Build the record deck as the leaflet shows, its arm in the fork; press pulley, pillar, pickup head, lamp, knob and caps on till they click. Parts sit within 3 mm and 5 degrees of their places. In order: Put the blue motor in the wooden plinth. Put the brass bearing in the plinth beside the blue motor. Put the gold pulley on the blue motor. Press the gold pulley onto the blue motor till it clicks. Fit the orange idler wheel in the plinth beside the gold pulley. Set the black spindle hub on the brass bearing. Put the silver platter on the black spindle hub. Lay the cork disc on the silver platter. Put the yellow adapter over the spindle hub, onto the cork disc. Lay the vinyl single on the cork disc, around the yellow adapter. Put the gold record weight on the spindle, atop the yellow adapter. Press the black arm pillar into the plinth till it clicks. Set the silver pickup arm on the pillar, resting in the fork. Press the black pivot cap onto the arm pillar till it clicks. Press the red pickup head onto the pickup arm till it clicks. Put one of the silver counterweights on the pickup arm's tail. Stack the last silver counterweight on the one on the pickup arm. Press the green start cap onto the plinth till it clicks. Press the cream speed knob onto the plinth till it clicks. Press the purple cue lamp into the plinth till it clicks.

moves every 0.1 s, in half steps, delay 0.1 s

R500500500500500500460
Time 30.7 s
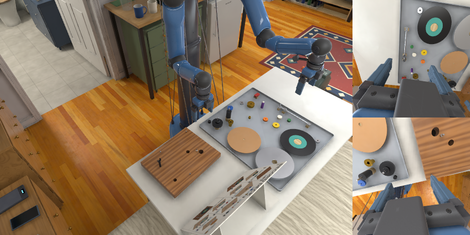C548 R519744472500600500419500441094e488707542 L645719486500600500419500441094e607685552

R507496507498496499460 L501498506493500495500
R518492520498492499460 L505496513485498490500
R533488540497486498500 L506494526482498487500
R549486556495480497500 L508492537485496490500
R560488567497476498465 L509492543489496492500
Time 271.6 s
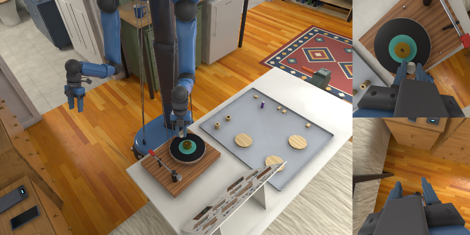C548 R353735483483592465410500543050e391726563 L489749443498598480401500512025e500727526

L401526470520526497500
L417538476518522495500
L438552481511516498500
L464556489504510501500
L488548496
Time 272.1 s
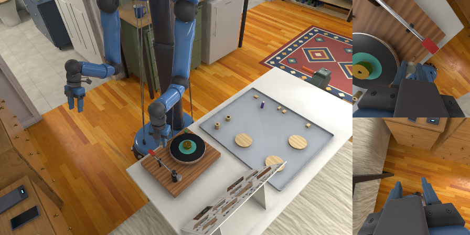C548 R353735483483592465410500543050e391726563 L465758436499600495405500532025e491721512

L498530499
L500512500
hold
hold
hold
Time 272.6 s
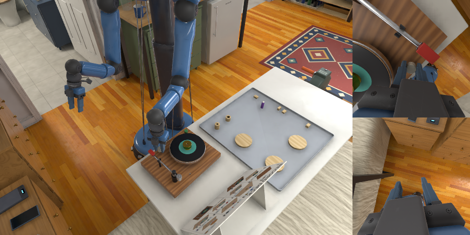C548 R353735483483592465410500543050e391726563 L463765435498600495406500534025e491722512

hold
L499502502
L499506502
L499508502
L500508500
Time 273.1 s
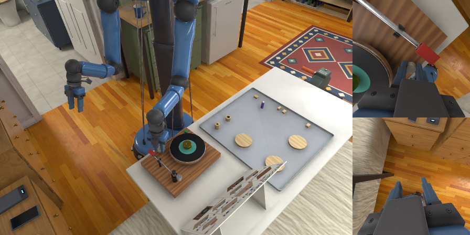C548 R353735483483592465410500543050e391726563 L463766435498600495406500534025e491722512

L502508501
L502508501
L500510500
hold
hold
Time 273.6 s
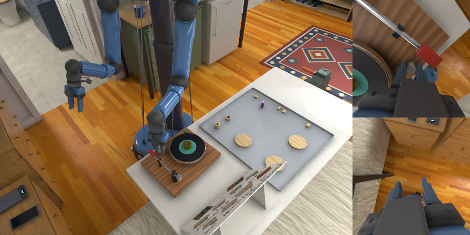C548 R353735483483592465410500543050e391726563 L463768435498600495406500534025e491722513

L499500502
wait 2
L499502502
L499506502
L499510502
L500512503
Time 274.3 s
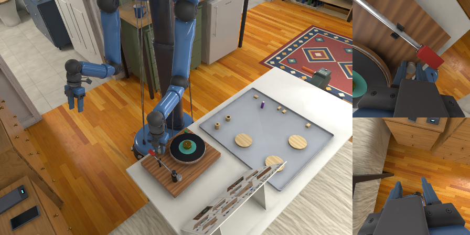C548 R353735483483592465410500543050e391726563 L463769435498600495406500534025e491722513

L500516503
L499522502
L499526502
L499526502
L500528503
